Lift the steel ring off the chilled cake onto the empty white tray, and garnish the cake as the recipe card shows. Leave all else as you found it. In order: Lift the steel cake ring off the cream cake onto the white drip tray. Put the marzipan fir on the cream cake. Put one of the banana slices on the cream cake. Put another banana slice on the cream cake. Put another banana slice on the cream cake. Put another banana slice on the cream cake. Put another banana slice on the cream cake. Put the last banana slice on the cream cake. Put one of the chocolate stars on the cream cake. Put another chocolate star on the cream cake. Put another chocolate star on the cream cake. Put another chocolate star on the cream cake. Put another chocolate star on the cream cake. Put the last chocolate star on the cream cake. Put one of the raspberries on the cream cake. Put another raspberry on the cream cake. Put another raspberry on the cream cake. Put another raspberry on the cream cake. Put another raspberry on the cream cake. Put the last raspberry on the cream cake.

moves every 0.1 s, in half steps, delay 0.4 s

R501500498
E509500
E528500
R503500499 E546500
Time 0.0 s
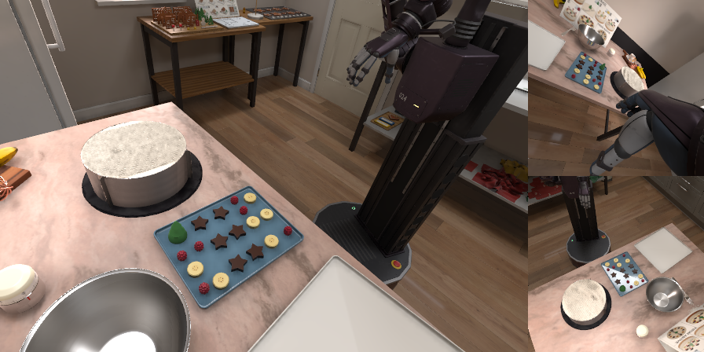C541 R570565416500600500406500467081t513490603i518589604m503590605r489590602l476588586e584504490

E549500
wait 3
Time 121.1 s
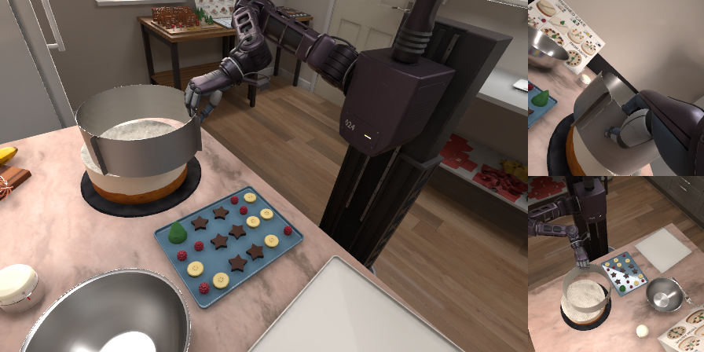C541 R469588391468593479424462447000t515533604i516543604m503539604r490538602l477546591e492547480

R588496427499474501500t501534479i499482491m501492495e500456405
R588498429499474501500e510452404
R591496429497474503500e521446401
R589498431499476501500e525460402
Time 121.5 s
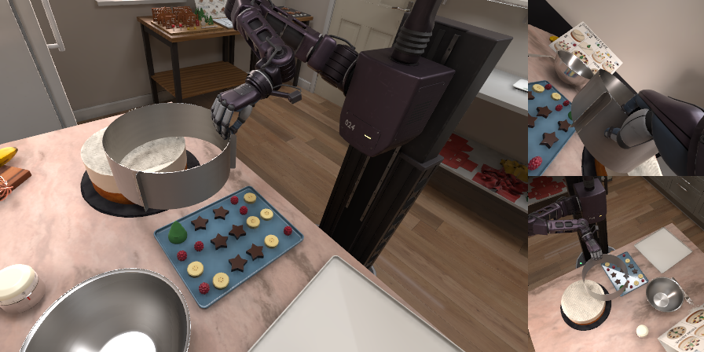C541 R487589378470592474435460436000t515533604i517543604m503539604r489539602l477546591e488542465

R587496428499476501500e525474405
R584498428499476501500e524488409
R584496428497476503500e524494412
R585498427497476503500e524500415
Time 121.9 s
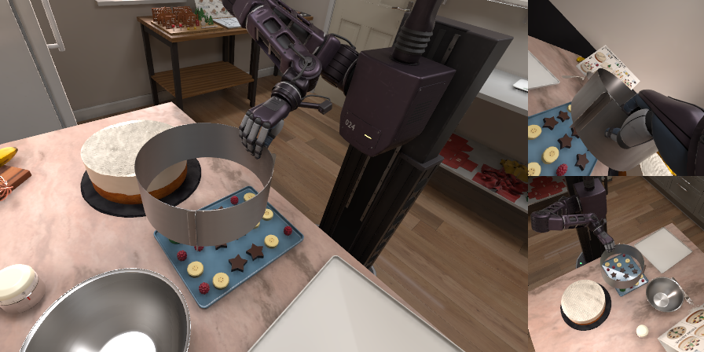C541 R505589364475592469447460425000t514533604i518543604m504540604r489539602l477546591e489533445

R584498425499474501500e531502419
R582500424499474501500e529514422
R579510424499476501500t500534479i498483491m501491494e526528422
R577526427497478503500e527538420
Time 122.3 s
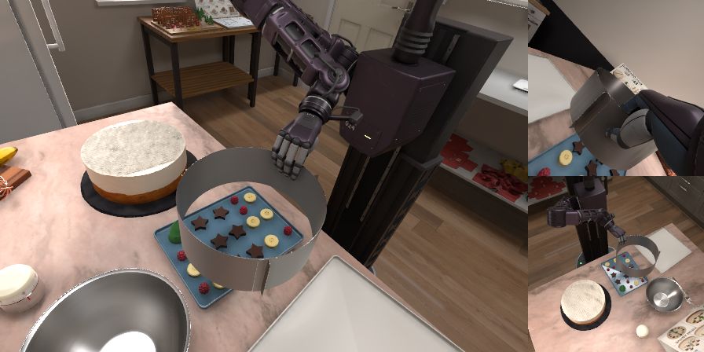C541 R522589349480592466460461417000t514533604i518543604m504540604r489540602l477546591e495529426

R570540431496478501500e520558425
R563548438496480501500m502492495e505590432
R553552445497482500500e496610443
R543550453497486500500e501610453
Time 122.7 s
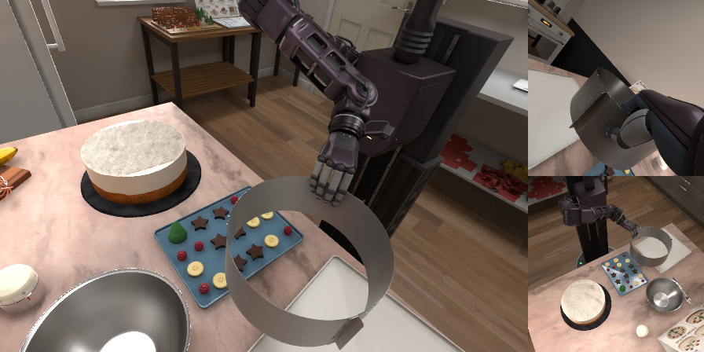C541 R538590334486592464475461411000t514533604i518543604m503540604r489540602l477546591e501531409

R538546461496488501500e502600466
R531542468497490503500e504586476
R528538471497490503500e507578482
R525536474497492500500e510568484
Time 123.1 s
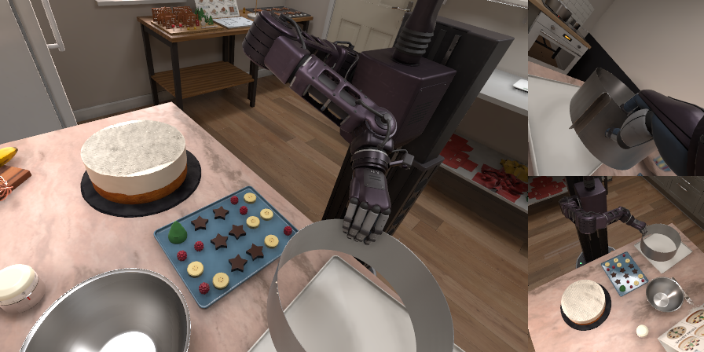C541 R552600321491592462487461409000t514533604i518543604m502540604r489540602l477546591e504547395

R521528481497494500500e508556491
R511514491e503530497
Re500508500
R501496501496500501500
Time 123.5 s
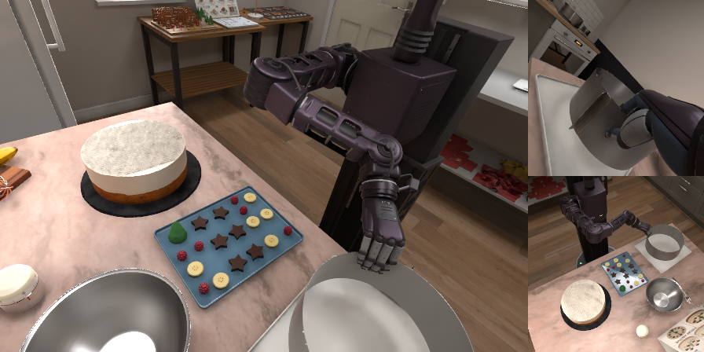C541 R558609314494592462494461408000t514533604i518543604m502540604r489540602l477547591e506564389

hold
hold
R496504504496500499500
R492512509493500496500t499534479m502491494e485530516
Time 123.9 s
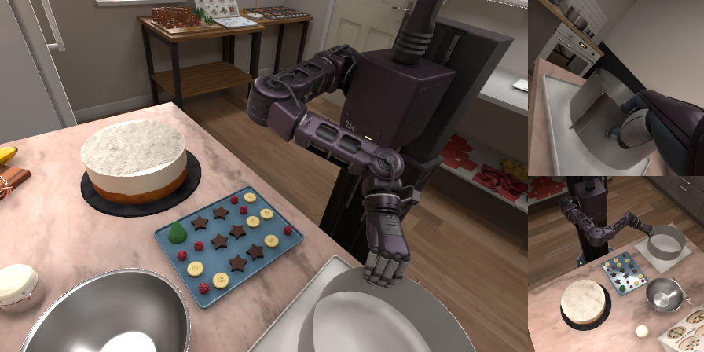C541 R561613311495592462497461408000t514533604i518543604m502540604r489540602l477547591e507571388

R487516510494500494500e483544520
R489514509494500494500e488544519
R493508504e490524513
Re499514504
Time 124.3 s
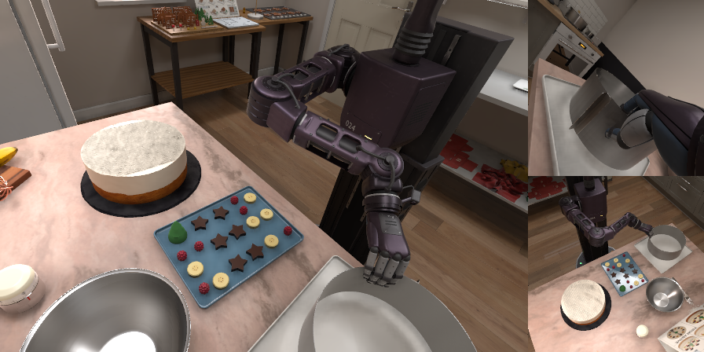C541 R561613311496592461497460408000t514533604i518543604m502540604r489540602l477547591e507572388

R501498501
Rm500490493
hold
hold
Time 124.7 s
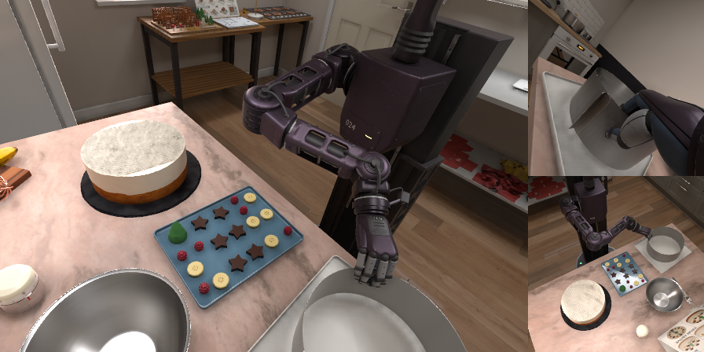C541 R558616312499591459495459409000t514533604i518543604m505540604r489540602l477547591e504579391

R501498501
R501500501499500501500m502491494
R500504500e501514501
R501508499e504526501
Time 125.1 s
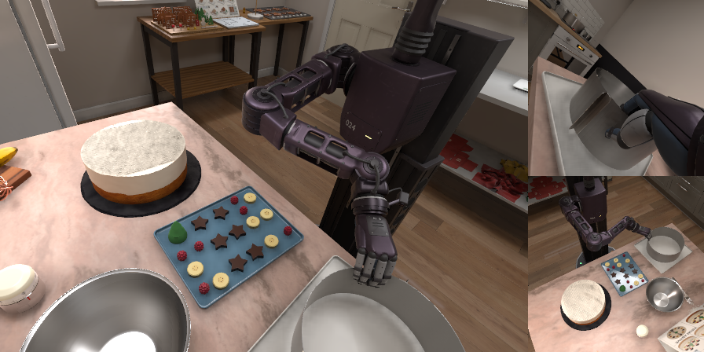C541 R558616312499591459495459409000t513533604i518543604m503540604r489540602l477547591e504579391

R500508500497500503500e504534504
R501508501e504530504
R503508503e503528506
R503508503e504526504
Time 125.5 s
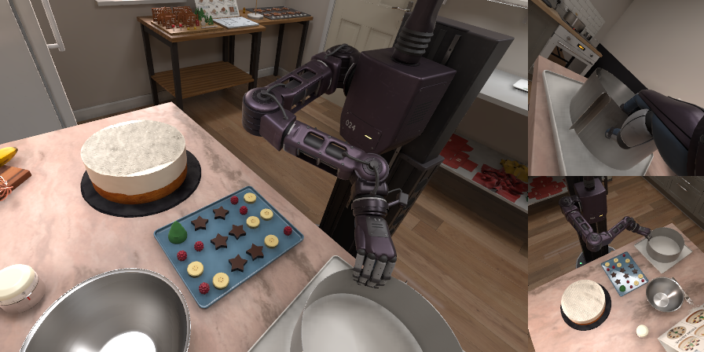C541 R558617312499591459495459409000t513533604i518543604m503540604r489540602l477547591e504580392

R501498501e497492500
Re500488497
hold
hold
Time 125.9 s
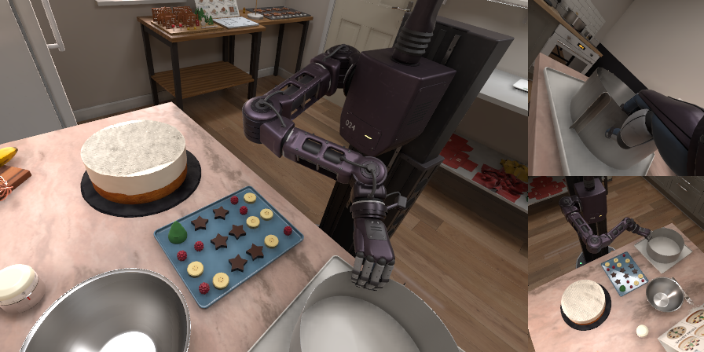C541 R558619312498591459495459409000t513533604i518543604m503540604r489540602l477547591e505586392

hold
hold
R503500500500500500500t499523489i498488495m502493496r501496498
Rt499506498i500497499m500498499r500499500
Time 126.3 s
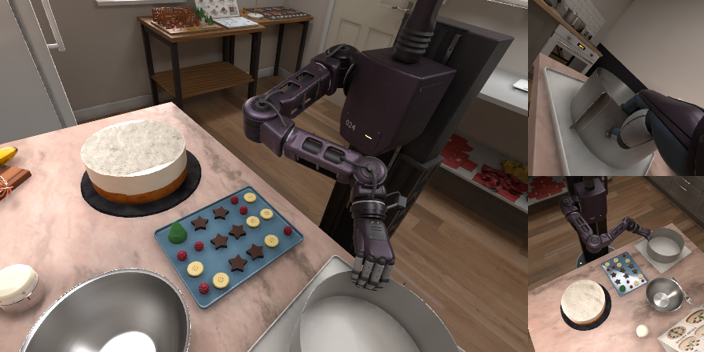C541 R558618312498591459495459409000t513533604i518544604m503540604r489540602l477547591e505585392

R501498501500500500500t500498500i501501500m499501500r500502500l500502500
Rt500497500i502503500m498503500r500504500l500504500
R501500501t500495500i501507500m499509500r500507500l500506500
Rt499486500i500516500m499519501r500518500l499512501
Rt499488500i500513500m500515500r500516500l500509501
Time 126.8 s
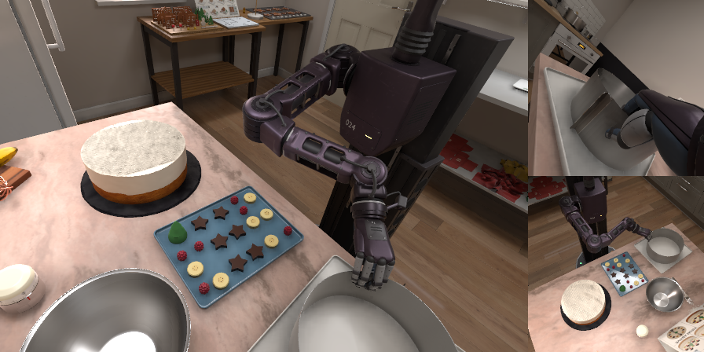C541 R558618312499591460495460409000t513532604i516544605m505541604r489540603l477546591e505585392

Rt499494500i500507500m501509500r501510499l500508500
Rr501504499
hold
R501492501i499500500r500501500
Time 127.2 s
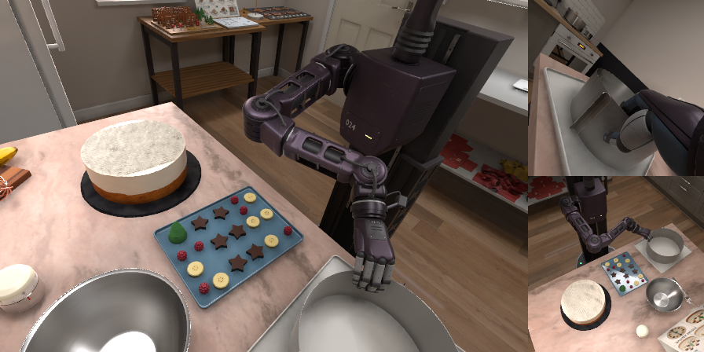C541 R558618312498591459495459409014t513525604i518552605m502550605r489549603l476554592e505585392

R501472501e497494500
R501448504e496482499
R502434510e493466499
R503424520e487444502
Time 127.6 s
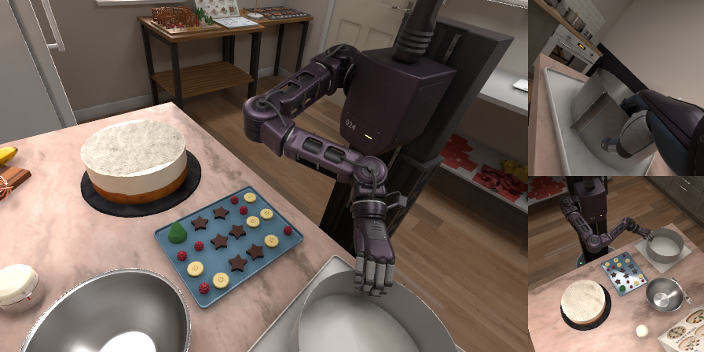C541 R558618312498591459495459409028t512519604i518560605m503559605r490560602l476561592e505585392

R503418534e483408506
R505422541e482392513
R503452528e489426511
R503482511e500470503
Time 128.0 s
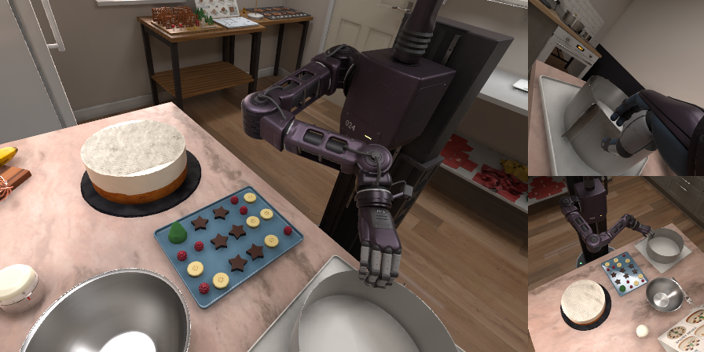C541 R558610313499591459495459409028t512519604i517560605m503559605r490560602l476562592e504581392

hold
hold
hold
Rt500499501i500502501m500501501
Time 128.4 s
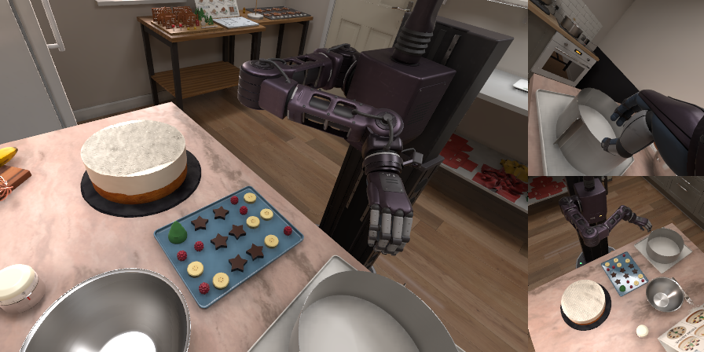C541 R559596320498591459495459409028t512519604i517560605m503559605r490560602l476562592e501564394

Rt500491502i501511503m500507502r500493498l501498500
Rt500481501i502518502m501517502r501479485l503486495
Rt500475498i502523498m502524500r502474467l506473481
Rt501480497i502518496m502522498r502483461l505475467
Ri501511497m501514498r501495472l503487466
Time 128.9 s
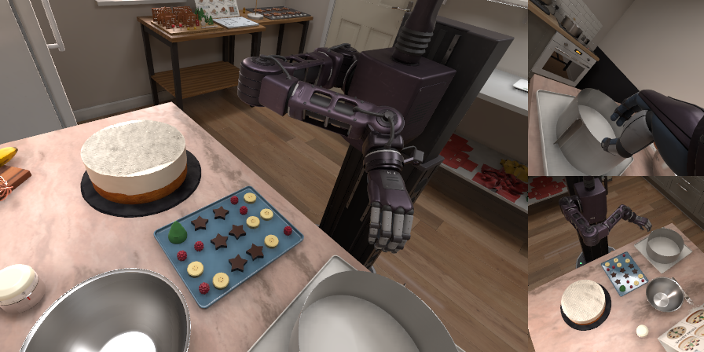C541 R559596320498591459495459409029t512519604i517560605m503560605r490560602l476562592e501564394

Rr500500487l501497481
Rt500498500
Rr500500498l500500498
R500500500t500501501i500499501m500499500l500501497
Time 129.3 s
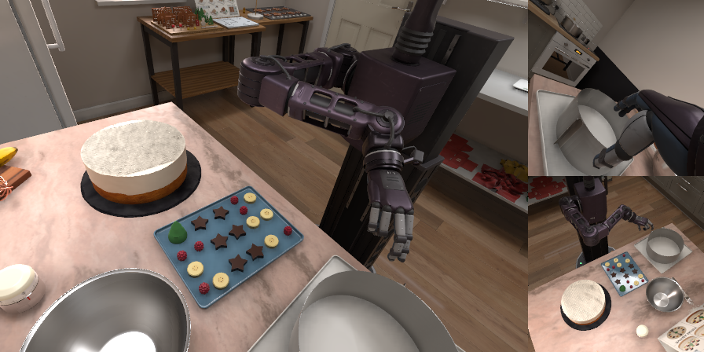C541 R559596320498591459495459409077t512495604i519585605m505584606r491533569l482535572e501564394

R482492516503504500500t500509501i500491501m500488500e489472517
R451480545508512497500t500512501i500490501e475426546
R429470568513520496500t500512501i500487500m500488500e466410570
R419466575515522496500i500488500m500488500e464418583
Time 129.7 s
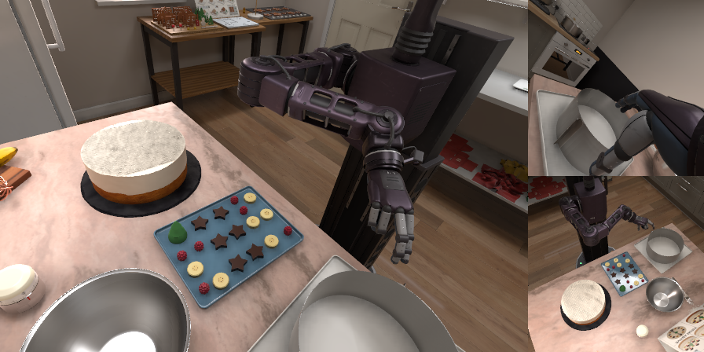C541 R559596320498591459495459409081t513489603i520589604m505590605r492533556l483532553e501564394

R419470572518522495500t500505499i500494500m500495500e467440585
R419472569518522495500t500503498i500495500m500495500e467456588
R415476565517522494500t500498499i500498500m500499500e470468591
R409478559517522494500t500508500i500492500m500492499r500501499l500500499
